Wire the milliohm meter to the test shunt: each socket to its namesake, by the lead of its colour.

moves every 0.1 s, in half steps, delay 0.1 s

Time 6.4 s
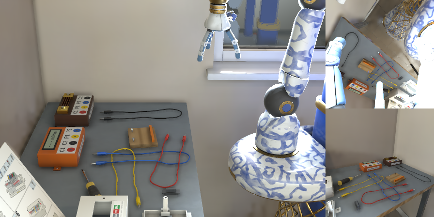C526 R548634633500600499523499403142t500418647i571541647m429541647e613572585

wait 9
R499500499
R491500494t500506500i495497500m505497500
R481500488500502500500t500512500i490494500m510494500
R469500478t500511500i490494500m510494500
R460500469500498500500t500509499i491495499m509495499
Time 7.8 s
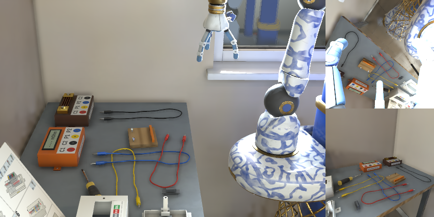C526 R546634632500600499523499403135t500425647i565538647m435538647e612572585

R454504467500494500500t500506500i491495500m509495500
R450506462500492500500t500505500i490495500m510495500
R449512461500492500500t500506500i490494500m510494500
R450516462501492501500t500507500i490494500m510494500
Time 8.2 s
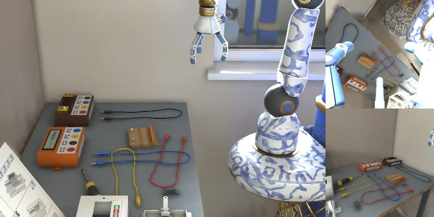C526 R537634625501600500526500403110t500435647i553531647m447531647e607571585

R451520464500492503500t500508500i490494500m510494500
R451522464499494501500t500508500i490494499m510494499
R450524465500494500500t500508500i490494495m510494495
R450524465500494500500t500508500i490494491m510494491
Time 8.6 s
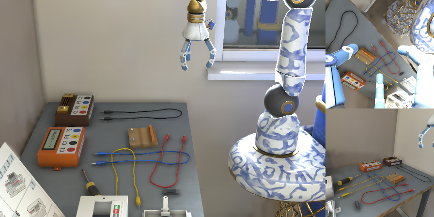C526 R527638618500600500531500405085t500444647i541524647m459524647e600571584

R454526467499494501500t500508500i489494487m511494487
R453526465499494501500t500511496i490494491m510494491
R453528465t500512492i491495495m509495495
R453530465501496501500t500512488i492496498m508496498
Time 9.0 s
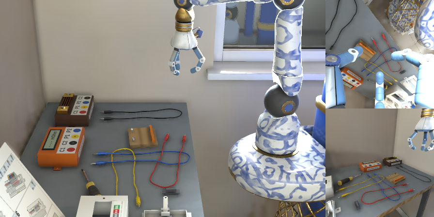C526 R517644610500600500535500406056t500455646i527516634m473516634e591571582

R454530467t500512490i495497499m505497499
R456530468499498501500t500510494
R456530468499498501500t500507498
R456532468t500505499
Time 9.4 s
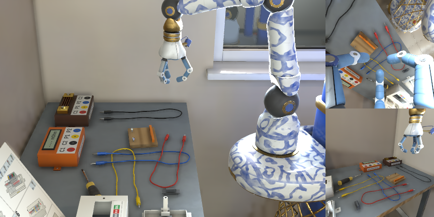C526 R507650603500600500537500407035t500471634i521512633m479512633e582572579

R456532465t500500501
R456532465t500499500i492495496m508495496
R456534468t500502499i499500500m501500500
R456534468t500503499i501501501m499501501
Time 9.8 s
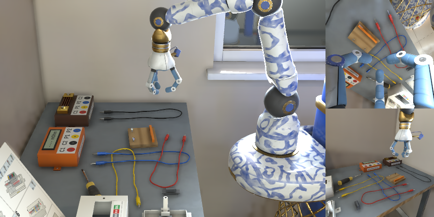C526 R498657596500600500538500407030t500474634i519511632m481511632e573574576

R456534468
R456534468
R457536469
R459536468499502501500
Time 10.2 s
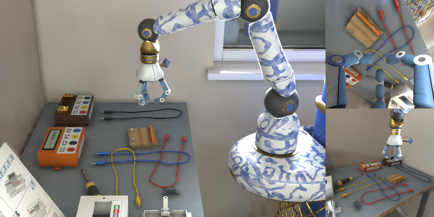C526 R488664590500600500537500407030t500476633i519511633m481511633e564577573

R459536468
R459538471500504500500
R459538471500504500500
R459540468499504501500
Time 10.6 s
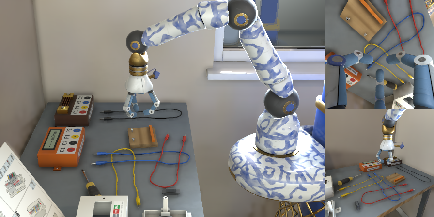C526 R479672583500600500536500407030t500476633i520512633m480512633e554582570

R460540469500504503500
R459540471501506501500
R460540469500506500500e460534478
R461542471499506501500e462536479
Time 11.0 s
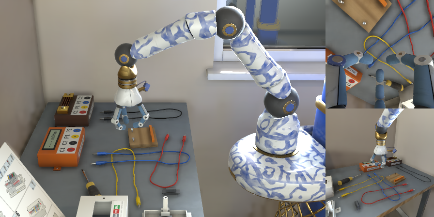C526 R471680577500600501533500405030t500476633i520512633m480512633e545589566

R463542472499506501500
R464544474499508501500
R464546474499510501500
R467546476501512501500
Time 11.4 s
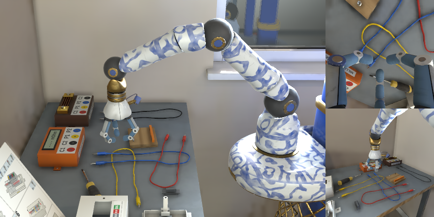C526 R463689571501600500528500404030t500476633i520512633m480512633e537597562

R476546482501514501500
R486542489499514501500
R494532494499510501500
R499522499
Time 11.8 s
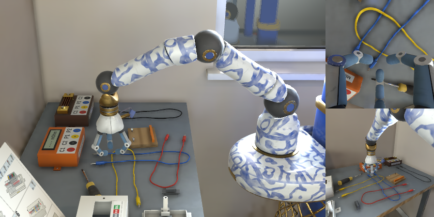C526 R457699567500600500519500402030t500476633i520512633m480512633e531604560

hold
hold
hold
hold
